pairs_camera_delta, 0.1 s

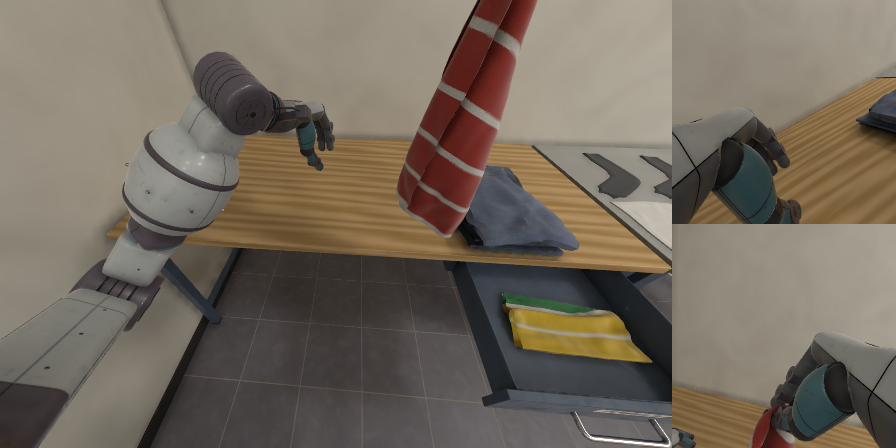R 218 -324 216, -40 25 88, 15 -93 33, 0, tips 20 43 154, 32 61 155, 6 63 155. L -34 -173 549, 28 50 82, -28 86 -43, 45, tips 22 -25 153, 30 -91 155, 5 -91 155. Base. Head 5 45. Camera 1329, 0 -71 -71

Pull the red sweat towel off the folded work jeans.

R: position x=+0 y=+0 z=+0 thumb thumb_x=+5 thumb_y=+34 thumb_z=-14 index index_x=-4 index_y=-20 index_z=-9 middle middle_x=+1 middle_y=-12 middle_z=-6 | L: rotation rx=+0.0 ry=+0.0 rz=-0.2 grip=+1 thumb thumb_x=+0 thumb_y=+1 thumb_z=+0 index index_x=+0 index_y=+0 index_z=+0 middle middle_x=+0 middle_y=+0 middle_z=+0 | base forward=+0 left=+0 turn_left=+0.0
